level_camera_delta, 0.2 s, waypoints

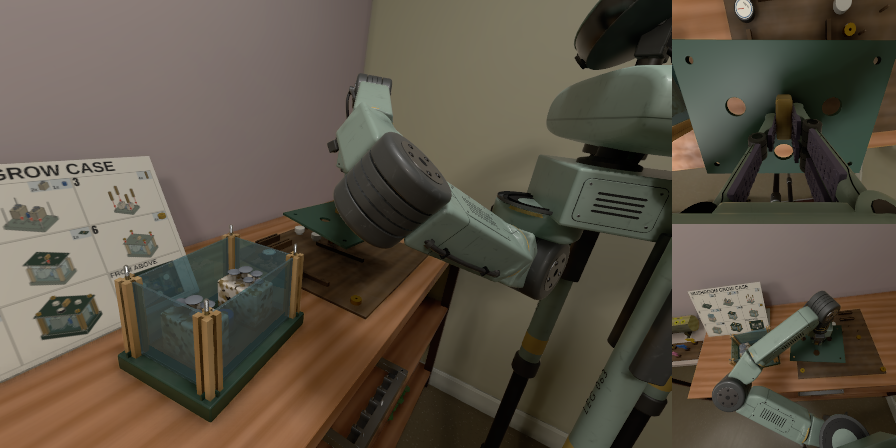R 51 207 686, -6 100 7, 65 -1 76, 17. Base. Camera 395, 4 34 94, 99 -11 0

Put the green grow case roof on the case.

R412444398495482495491 B500500500
